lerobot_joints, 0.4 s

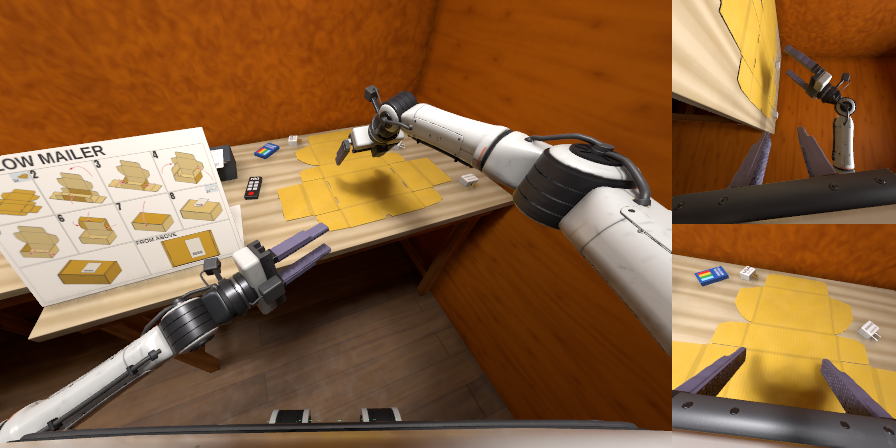R joints 84 11 -87 45 -109 49 21, 773 -83 897, 61 20 -76, 31 -95 0, 128. L joints 2 44 -40 130 10 -14 -55, 432 24 911, 67 -74 -9, 20 6 98, 46. Torso joints 316. Base. Head -1 49. Camera 146 -1 1283, 66 -1 -75, -1 -100 0
{"right_j1.pos": 84.2, "right_j2.pos": 11.5, "right_j3.pos": -87.3, "right_j4.pos": 45.2, "right_j5.pos": -108.5, "right_j6.pos": 49.0, "right_j7.pos": 20.8, "right_grip.pos": 100, "left_j1.pos": 1.9, "left_j2.pos": 44.0, "left_j3.pos": -39.6, "left_j4.pos": 129.5, "left_j5.pos": 9.8, "left_j6.pos": -14.2, "left_j7.pos": -54.9, "left_grip.pos": 36, "t1.pos": 315.8, "forward.pos": 0.0, "left.pos": 0.0, "turn_left.pos": 0.0, "pan.pos": -0.8, "tilt.pos": 48.5}

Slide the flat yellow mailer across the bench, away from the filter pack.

{"right_j1.pos": 84.3, "right_j2.pos": 11.7, "right_j3.pos": -87.3, "right_j4.pos": 45.6, "right_j5.pos": -108.6, "right_j6.pos": 49.1, "right_j7.pos": 21.0, "right_grip.pos": 100, "left_j1.pos": 1.9, "left_j2.pos": 44.0, "left_j3.pos": -39.5, "left_j4.pos": 129.6, "left_j5.pos": 9.8, "left_j6.pos": -14.1, "left_j7.pos": -54.9, "left_grip.pos": 36, "t1.pos": 315.8, "forward.pos": -6.9, "left.pos": 0.0, "turn_left.pos": 0.2, "pan.pos": -0.8, "tilt.pos": 48.6}
